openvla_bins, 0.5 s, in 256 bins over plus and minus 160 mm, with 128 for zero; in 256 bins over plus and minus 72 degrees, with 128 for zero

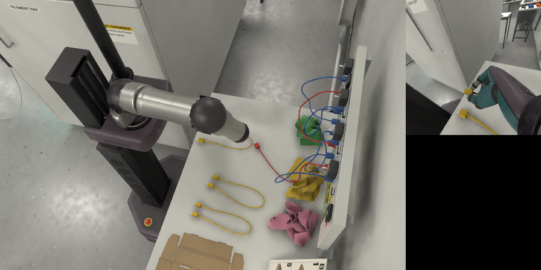R 12 -44 1444, -59 34 73, 12 -86 49, 1, tips 15 34 124, 16 55 126, 6 45 63, -10 42 56, -22 41 51. Base. Camera 1276, -14 -50 -85

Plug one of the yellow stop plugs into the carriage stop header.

128 109 91 121 141 154 0 128 128 128 128 128 128 128 128 128 128 128 128 128 128 128 128 128 128
